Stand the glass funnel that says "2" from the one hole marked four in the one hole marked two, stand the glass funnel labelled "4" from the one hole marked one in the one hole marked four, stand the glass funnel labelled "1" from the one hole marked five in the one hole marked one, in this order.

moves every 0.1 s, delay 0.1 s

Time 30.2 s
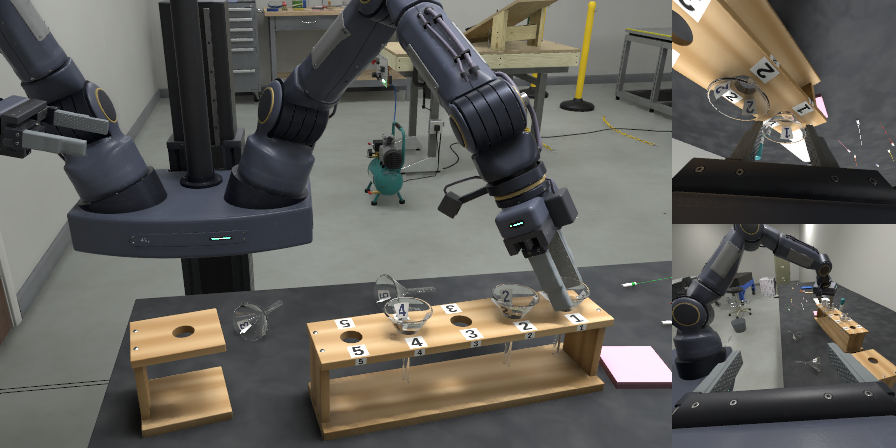C524 R417555455597523510511498401110e352490507 L569592409544586476549500587054e521511492

hold
L500492501
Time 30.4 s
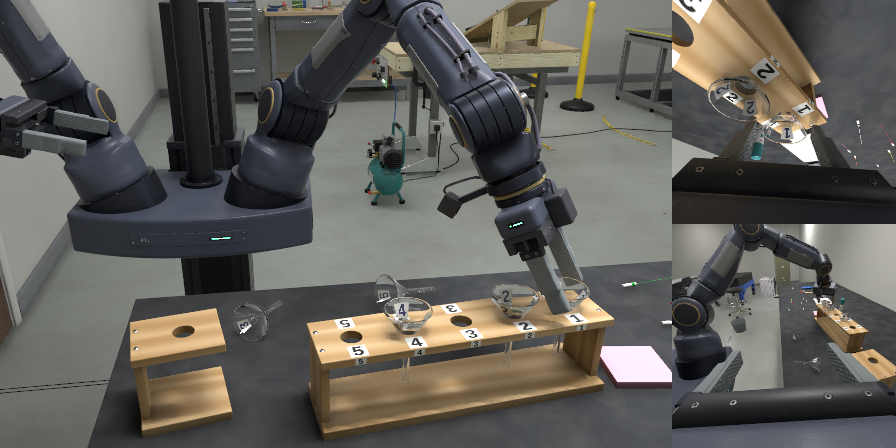C524 R417555455597523510511498401110e352490507 L569593409544587476549500587071e521511492

L500480501
L494468503
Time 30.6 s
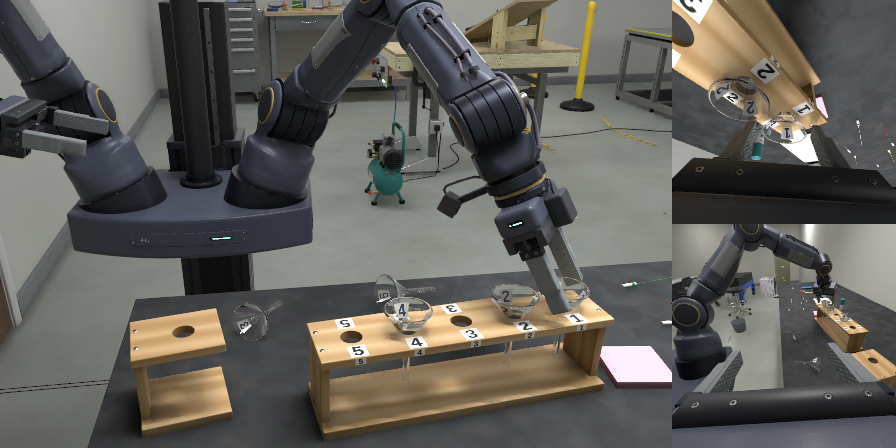C524 R417555455597523510511498401110e352490507 L569592409544587476549500587071e521511492

L486463508
L476463514
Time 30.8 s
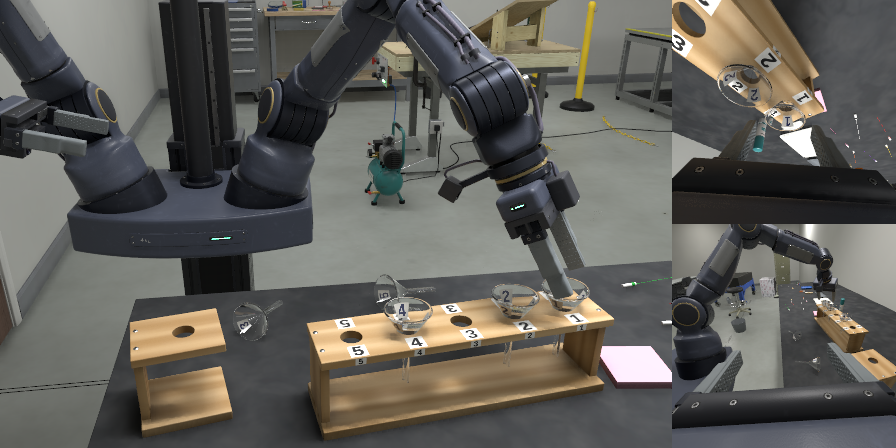C524 R417555455597523510511498401110e352490507 L568585409544586475549500587071e520508494

L468466519
L466472521
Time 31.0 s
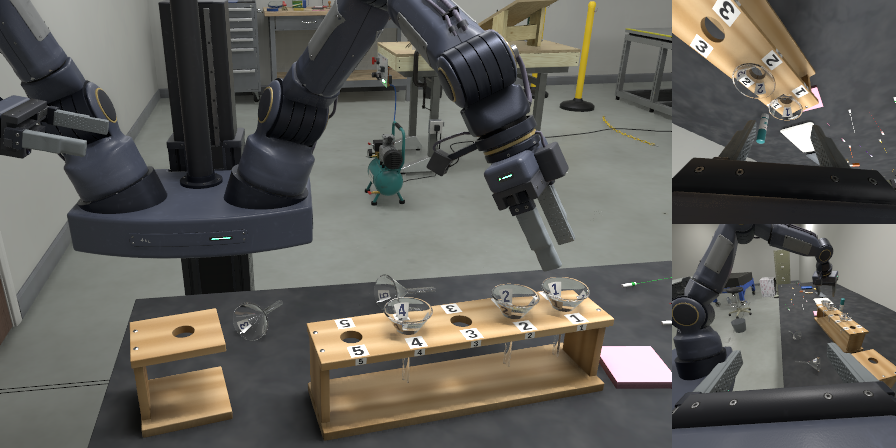C524 R417555455597523511511498401110e352490507 L563578412544586475549500587071e517504499

L467476520
L473481516
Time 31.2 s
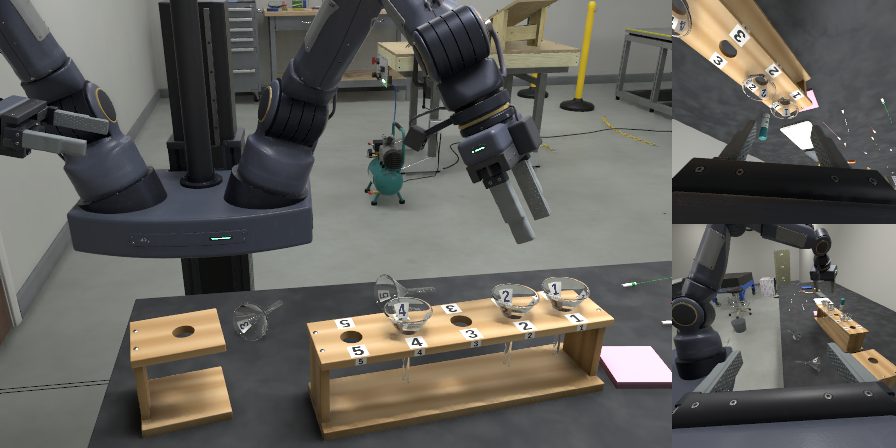C524 R417555455597523511511498401110e352490507 L556572416544586475549500587071e514499504

L479485512
L486490509
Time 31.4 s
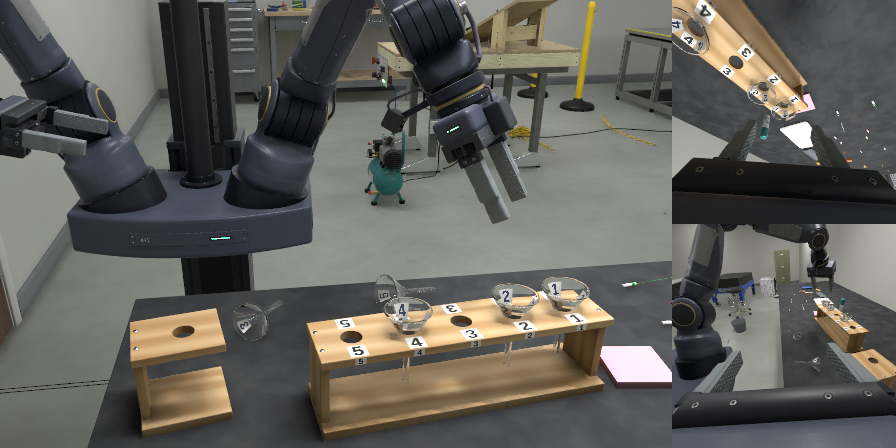C524 R417555455597523511511498401110e352490507 L550567419544586475549500587071e512496508

hold
L498499502
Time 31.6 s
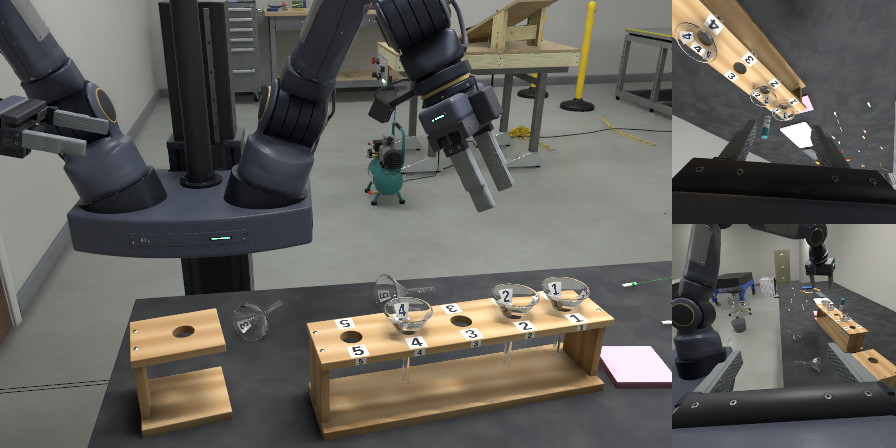C524 R417555455597523511511498401110e352490507 L547565421544586475549500587071e511494511

hold
hold
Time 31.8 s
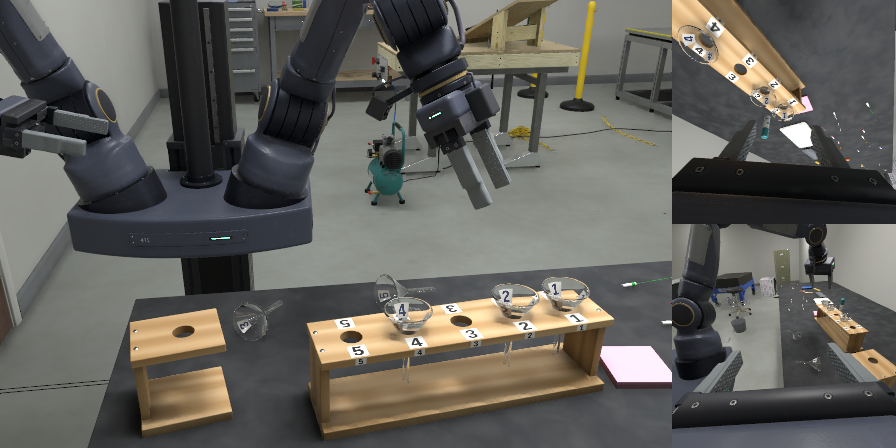C524 R417555455597523510511498401110e352490507 L547565421544586476549500587071e511494511

hold
hold
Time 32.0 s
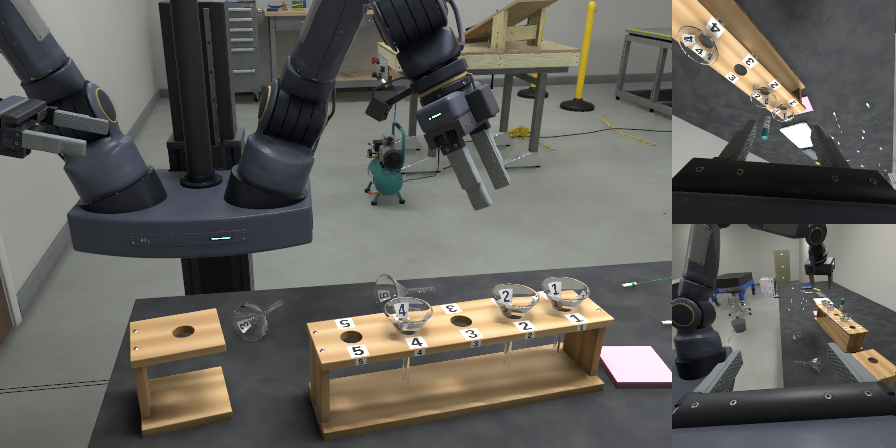C524 R417555455597523510511498401110e352490507 L547565421544587476549500587071e511494511

hold
hold
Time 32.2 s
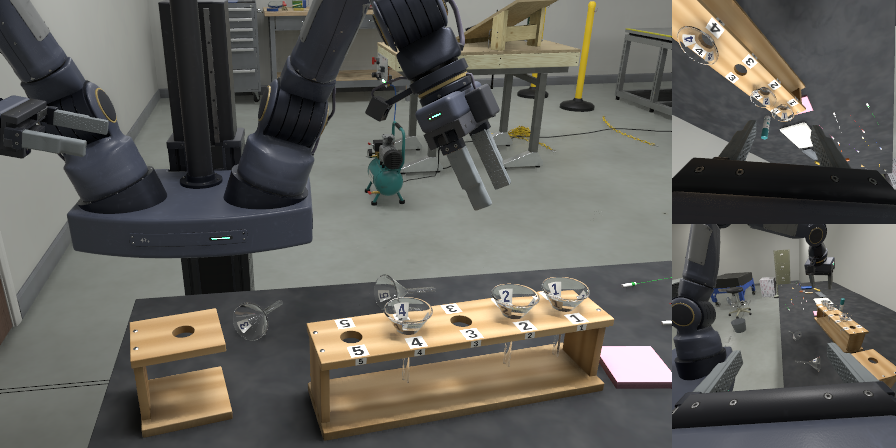C524 R417555455597523510511498401110e352490507 L547565421544587476549500587071e511494511

hold
hold
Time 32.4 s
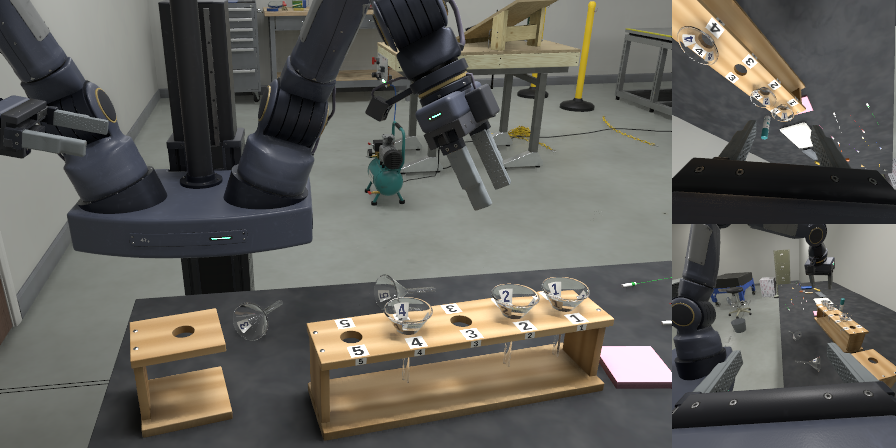C524 R417555455597523510511498401110e352490507 L547565421544587476549500587071e511494511

hold
hold
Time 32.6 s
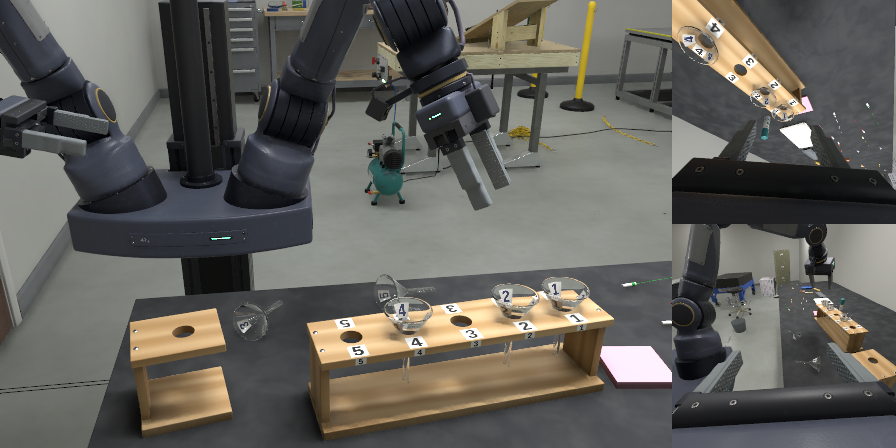C524 R417555455597523510511498401110e352490507 L547565421544587476549500587071e511494511

done
